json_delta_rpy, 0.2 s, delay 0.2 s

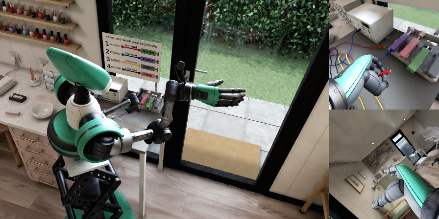R 487 -396 705, 100 0 -5, 1 -98 22, 96, tips 15 -12 123, 21 106 124, 4 106 125, -13 107 122, -28 104 102. L 416 300 59, 43 -4 -90, 32 -93 20, 0, tips 17 -37 105, 19 -57 107, 7 -45 62, -10 -43 56, -22 -42 51. Base. Camera -165 -1000 1294, 40 65 -65, 88 -48 6

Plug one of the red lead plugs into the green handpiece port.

{"left": {"position": {"x": 9.3, "y": -6.8, "z": -10.6}, "rotation": {"roll": -2.2, "pitch": -0.2, "yaw": 7.4}, "thumb": {"thumb_x": -1.8, "thumb_y": 7.8, "thumb_z": 6.8}, "index": {"index_x": -1.6, "index_y": -6.9, "index_z": 5.9}, "middle": {"middle_x": 0.0, "middle_y": -1.0, "middle_z": -1.1}, "ring": {"ring_x": 0.1, "ring_y": -0.9, "ring_z": -2.0}}}
